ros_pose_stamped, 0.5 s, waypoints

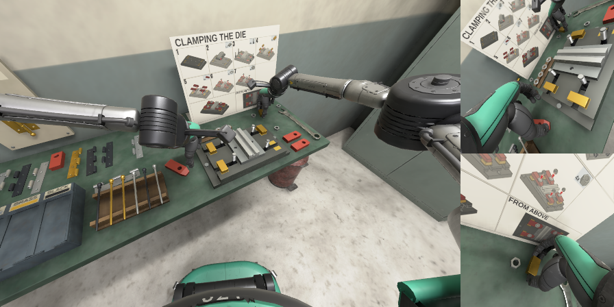R 731 -212 15, 0 0 -100, 100 1 0, 38, tips 15 18 125, 24 70 126, 6 71 126, -10 40 66, -21 39 60. L 437 68 86, 2 9 -100, -99 12 0, 54, tips 15 -12 124, 24 -81 125, 7 -81 125, -10 -41 63, -22 -40 57. Base. Camera 144 -7 426, 64 -7 -76, -9 -100 1
right_pose: {position: {x: 0.7308, y: -0.2125, z: 0.0150}, orientation: {x: 0.702, y: 0.712, z: -0.001, w: 0.001}}
right_gripper: {position: 0.0378}
right_thumb: {thumb_x: 0.0148, thumb_y: 0.0176, thumb_z: 0.1248}
right_index: {index_x: 0.0238, index_y: 0.0699, index_z: 0.1258}
right_middle: {middle_x: 0.0061, middle_y: 0.0710, middle_z: 0.1255}
right_ring: {ring_x: -0.0097, ring_y: 0.0403, ring_z: 0.0662}
right_little: {little_x: -0.0214, little_y: 0.0391, little_z: 0.0597}
left_pose: {position: {x: 0.4367, y: 0.0678, z: 0.0855}, orientation: {x: -0.662, y: 0.748, z: 0.028, w: 0.035}}
left_gripper: {position: 0.0536}
left_thumb: {thumb_x: 0.0149, thumb_y: -0.0121, thumb_z: 0.1244}
left_index: {index_x: 0.0239, index_y: -0.0807, index_z: 0.1254}
left_middle: {middle_x: 0.0067, middle_y: -0.0808, middle_z: 0.1253}
left_ring: {ring_x: -0.0096, ring_y: -0.0411, ring_z: 0.0634}
left_little: {little_x: -0.0218, little_y: -0.0398, little_z: 0.0569}
base: {forward: 0.0000, left: 0.0000, turn_left: 0.000}

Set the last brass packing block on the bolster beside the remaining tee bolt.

right_pose: {position: {x: 0.7158, y: -0.2111, z: 0.0400}, orientation: {x: 0.702, y: 0.712, z: -0.002, w: 0.000}}
right_gripper: {position: 0.0196}
right_thumb: {thumb_x: 0.0175, thumb_y: 0.0437, thumb_z: 0.1181}
right_index: {index_x: 0.0228, index_y: 0.0584, index_z: 0.1222}
right_middle: {middle_x: 0.0053, middle_y: 0.0585, middle_z: 0.1210}
right_ring: {ring_x: -0.0097, ring_y: 0.0403, ring_z: 0.0614}
right_little: {little_x: -0.0204, little_y: 0.0402, little_z: 0.0543}
left_pose: {position: {x: 0.4535, y: 0.1426, z: 0.0615}, orientation: {x: -0.472, y: 0.882, z: 0.003, w: 0.004}}
left_gripper: {position: 0.0534}
left_thumb: {thumb_x: 0.0149, thumb_y: -0.0131, thumb_z: 0.1244}
left_index: {index_x: 0.0239, index_y: -0.0811, index_z: 0.1254}
left_middle: {middle_x: 0.0067, middle_y: -0.0809, middle_z: 0.1252}
left_ring: {ring_x: -0.0096, ring_y: -0.0400, ring_z: 0.0658}
left_little: {little_x: -0.0217, little_y: -0.0396, little_z: 0.0589}
